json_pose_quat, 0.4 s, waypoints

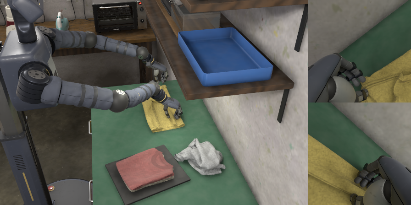R 669 43 817, 1 -1 -100, 100 1 1, 21, tips 15 29 125, 21 65 125, 4 65 125, -13 65 121, -27 68 109. L 677 339 861, 0 0 -100, -100 0 0, 12, tips 15 -34 124, 21 -61 125, 4 -61 125, -12 -61 121, -28 -63 109. Base. Camera 297 -1311 1856, 16 81 -56, 98 -21 -2
{"right": {"position": [0.669, 0.043, 0.817], "rotation": [0.005, 0.705, 0.709, 0.001], "gripper": 0.021, "thumb": [0.015, 0.029, 0.125], "index": [0.021, 0.065, 0.125], "middle": [0.004, 0.065, 0.125], "ring": [-0.013, 0.065, 0.121], "little": [-0.027, 0.068, 0.109]}, "left": {"position": [0.677, 0.339, 0.861], "rotation": [0.002, -0.708, 0.707, 0.000], "gripper": 0.012, "thumb": [0.015, -0.034, 0.124], "index": [0.021, -0.061, 0.125], "middle": [0.004, -0.061, 0.125], "ring": [-0.012, -0.061, 0.121], "little": [-0.028, -0.063, 0.109]}, "base": [0.000, 0.000, 0.000]}

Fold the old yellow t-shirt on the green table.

{"right": {"position": [0.669, 0.042, 0.813], "rotation": [0.003, 0.705, 0.709, -0.001], "gripper": 0.023, "index": [0.021, 0.065, 0.126], "middle": [0.004, 0.067, 0.126]}, "left": {"position": [0.664, 0.332, 0.875], "rotation": [0.001, -0.707, 0.707, 0.000], "index": [0.021, -0.060, 0.126], "ring": [-0.012, -0.062, 0.121]}}
